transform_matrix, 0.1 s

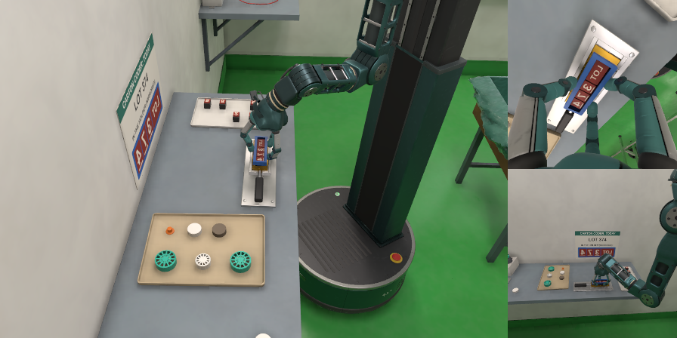R 421 8 47, 8 -4 -100, -85 51 -9, 45, tips 0 -35 153, 25 14 151, -25 15 151. Base. Camera 886 803 857, -34 -63 -70, -88 48 0
matrix: -0.516 -0.853 0.082 0.421 -0.856 0.514 -0.043 0.008 -0.005 -0.093 -0.996 0.047; gripper: 0.045; thumb: 0.000 -0.035 0.153; index: 0.025 0.014 0.151; middle: -0.025 0.015 0.151
base: 0.000 0.000 0.000

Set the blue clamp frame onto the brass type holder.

matrix: -0.516 -0.855 0.050 0.421 -0.856 0.516 -0.021 0.009 -0.008 -0.054 -0.999 0.043; gripper: 0.030; thumb: 0.000 -0.024 0.149; index: 0.017 0.010 0.148; middle: -0.018 0.011 0.148
